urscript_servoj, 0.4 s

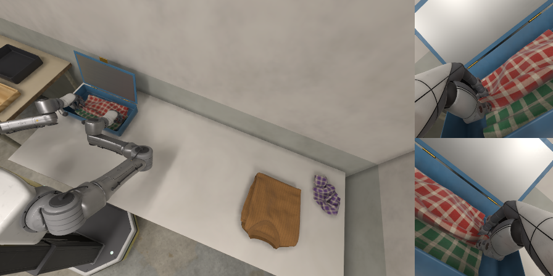R joints 56 21 -86 96 5 -82 100, 637 57 840, 24 0 -97, 97 0 24, 0, tips 18 47 132, 25 61 135, 6 60 134, -11 57 131. L joints 18 51 -42 111 6 -55 62, 636 311 842, 24 0 -97, -97 1 -24, 0, tips 18 -46 132, 24 -62 136, 7 -62 135, -11 -56 131. Torso joints 756. Base. Camera 140 -601 1982, 48 6 -87, 35 -93 14
servoj([0.9854, 0.3600, -1.4941, 1.6740, 0.0858, -1.4332, 1.7372]) # right
rq_move(255) # right
set_thumb([0.018, 0.047, 0.132]) # right
set_index([0.025, 0.061, 0.135]) # right
set_middle([0.006, 0.060, 0.134]) # right
set_ring([-0.011, 0.057, 0.131]) # right
servoj([0.3111, 0.8963, -0.7255, 1.9287, 0.1096, -0.9609, 1.0763]) # left
rq_move(255) # left
set_thumb([0.018, -0.046, 0.132]) # left
set_index([0.024, -0.062, 0.136]) # left
set_middle([0.007, -0.062, 0.135]) # left
set_ring([-0.011, -0.056, 0.131]) # left
set_torso([0.756])
set_base([0.000, 0.000, 0.0000])

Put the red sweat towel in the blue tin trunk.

servoj([0.9745, 0.3592, -1.4999, 1.6780, 0.0734, -1.4368, 1.7429]) # right
set_thumb([0.018, 0.050, 0.131]) # right
set_index([0.024, 0.055, 0.133]) # right
set_middle([0.007, 0.060, 0.134]) # right
set_ring([-0.011, 0.060, 0.131]) # right
servoj([0.3028, 0.8930, -0.7255, 1.9257, 0.1004, -0.9550, 1.0776]) # left
set_thumb([0.018, -0.055, 0.129]) # left
set_index([0.023, -0.052, 0.133]) # left
set_middle([0.007, -0.057, 0.133]) # left
set_base([0.000, 0.000, 0.0001])
